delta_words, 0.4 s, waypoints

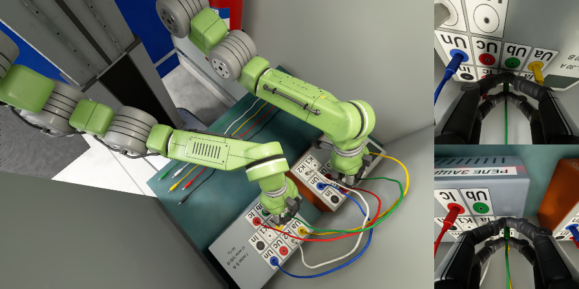R 154 619 -5, 34 86 -37, 74 0 68, 0, tips 18 -5 145, 18 5 145, -18 8 144, -18 -8 144. L 347 617 94, 42 85 -32, 61 -1 79, 0, tips 18 5 145, 18 -5 145, -18 -8 146, -18 7 146. Base. Camera 746, -6 95 30, 100 6 0

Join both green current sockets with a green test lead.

R left 1 down 3 tipaway 0 open 13t501491502i500510502m500509503r500491503 L right 1 down 1 tipaway 0 open 13t500510502i500491501m500492501r500510501 B500500500
